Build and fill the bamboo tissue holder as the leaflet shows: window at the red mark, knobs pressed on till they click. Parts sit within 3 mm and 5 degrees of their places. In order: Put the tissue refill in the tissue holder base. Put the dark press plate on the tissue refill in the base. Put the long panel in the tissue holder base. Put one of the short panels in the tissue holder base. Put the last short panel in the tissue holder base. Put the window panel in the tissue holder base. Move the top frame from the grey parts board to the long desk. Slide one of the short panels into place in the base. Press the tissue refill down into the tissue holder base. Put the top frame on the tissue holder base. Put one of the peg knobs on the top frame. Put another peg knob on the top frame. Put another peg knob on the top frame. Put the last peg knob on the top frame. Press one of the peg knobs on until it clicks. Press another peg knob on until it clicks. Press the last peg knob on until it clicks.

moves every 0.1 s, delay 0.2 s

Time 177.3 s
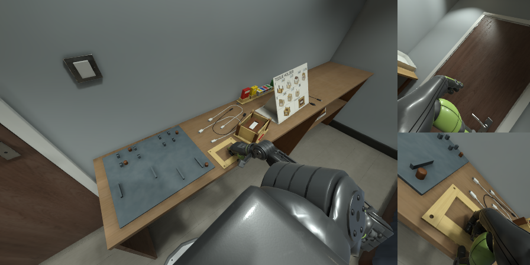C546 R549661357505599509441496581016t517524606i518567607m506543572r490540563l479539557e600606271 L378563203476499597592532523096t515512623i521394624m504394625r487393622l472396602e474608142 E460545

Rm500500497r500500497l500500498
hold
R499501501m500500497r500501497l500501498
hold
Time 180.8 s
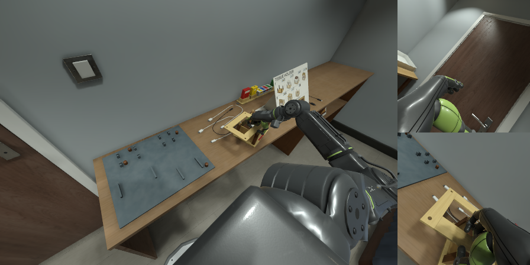C546 R573627378498600507432494573016t517525607i518567608m506545563r490543556l478542551e607590286 L378563203476500597592532522096t515512623i521394624m504394625r487393622l472396602e474608141 E460545

R534501530500495501500
R523505520500497500500
R511509510501499500500
hold
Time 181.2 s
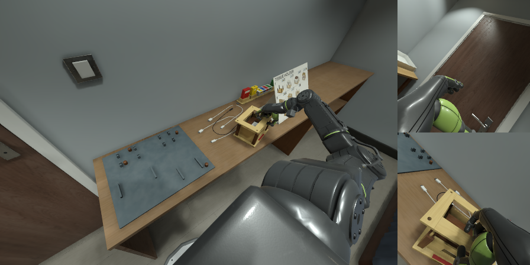C546 R589627392494600506427492568016t517525607i518567608m506545563r490543556l478542551e604585301 L378563203476500597592532522096t515512623i521394624m504394625r487393622l472396602e474608141 E460545

hold
R499499500500500499500
R499500500
hold
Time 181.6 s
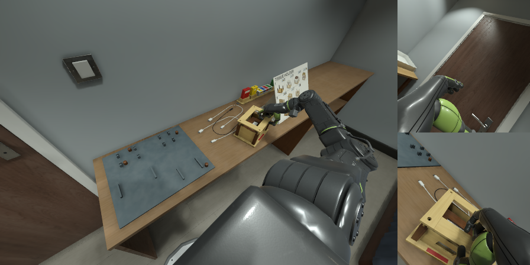C546 R592629394494600507426491567016t517525607i518567608m506545563r490543556l478542551e603584304 L378563203476500597592532522096t515512623i521394624m504394625r487393622l472396602e474608141 E460545

R499501500499500501500
R499502500
R499503500499500502500
R499504500498500502500
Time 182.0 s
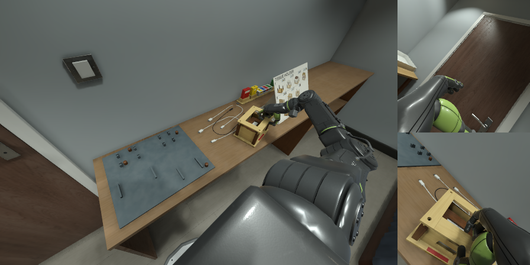C546 R592630394494600506426491567016t517525607i518567608m506545563r490543556l478542551e602584304 L378563203476500597592532523096t515512623i521394624m504394625r487393622l472396602e474608141 E460545

R498504500
R498504500499499501500
R499505500
R499504500
